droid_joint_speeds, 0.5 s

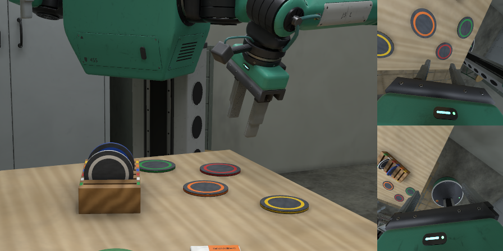R joints 109 12 -87 84 -73 98 -106, 577 27 282, 0 0 -100, 0 -100 0, 110. L joints 94 83 -95 107 112 -92 -11, 447 445 107, -22 -32 -92, -53 -76 39, 50. Torso joints 548. Camera 1436 835 322, -87 -44 -21, -45 89 2

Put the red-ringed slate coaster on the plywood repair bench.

[0.00, 0.00, 0.00, 0.00, 0.00, 0.00, 0.00, 0.00, 0.05, 0.00, 0.07, -0.01, 0.02, -0.11, 0.04, 0.54, 0.000]
